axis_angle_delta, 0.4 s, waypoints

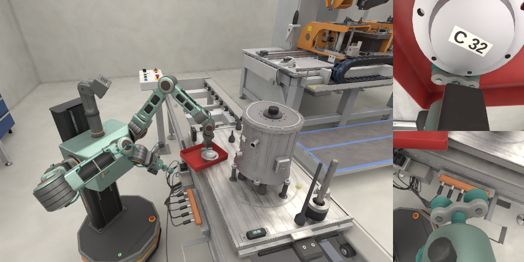R 468 42 145, 31 59 -74, 95 -22 22, 40. L 470 423 10, -4 -4 -100, -75 -66 6, 0. Camera 994 -561 830, -45 73 -51, 86 52 -1

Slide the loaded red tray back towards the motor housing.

right position: 0.1 0.1 0.0; rotation: -0.75 0.63 0.17 0.1
left position: 1.6 1.3 1.5; rotation: 0.44 -0.51 -0.74 4.6
